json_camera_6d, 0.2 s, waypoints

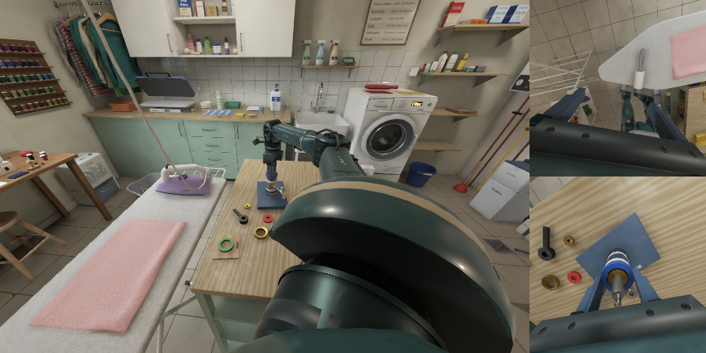R 33 -16 808, 0 84 55, 34 -52 79, 51. L -515 197 -48, 0 84 55, 53 -47 71, 110. Base. Head -58 33. Camera 566, 0 -84 -55
{"right": {"position": [0.033, -0.016, 0.808], "rotation": [-0.940, -0.188, 0.284, 0.341, -0.516, 0.786], "gripper": 0.051}, "left": {"position": [-0.515, 0.197, -0.048], "rotation": [-0.851, -0.288, 0.439, 0.525, -0.466, 0.712], "gripper": 0.110}, "base": [0.000, 0.000, 0.000], "head": [-1.017, 0.580]}

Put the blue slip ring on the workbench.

{"right": {"position": [0.033, -0.054, 0.783], "rotation": [-0.940, -0.188, 0.284, 0.341, -0.516, 0.786], "gripper": 0.043}, "left": {"position": [-0.515, 0.197, -0.049], "rotation": [-0.851, -0.288, 0.439, 0.525, -0.466, 0.712], "gripper": 0.110}, "base": [0.000, 0.000, 0.000], "head": [-1.016, 0.580]}
